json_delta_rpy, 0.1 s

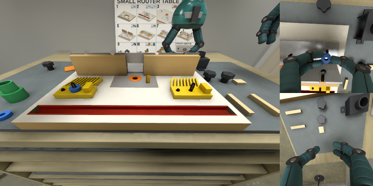R 470 -366 138, 0 0 -100, 100 -9 0, 34, tips 0 -26 145, 12 25 146, -12 25 147. L 526 -138 71, 0 -1 -100, -2 -100 1, 15, tips 0 18 130, 12 -14 130, -12 -15 131. Base. Head 0 38. Camera 189 0 178, 79 0 -62, 0 -100 0

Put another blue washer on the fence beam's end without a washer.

{"left": {"position": {"x": 2.0, "y": -1.0, "z": -1.2}, "rotation": {"roll": 0.5, "pitch": -0.6, "yaw": 0.1}, "grip": 0.00}}
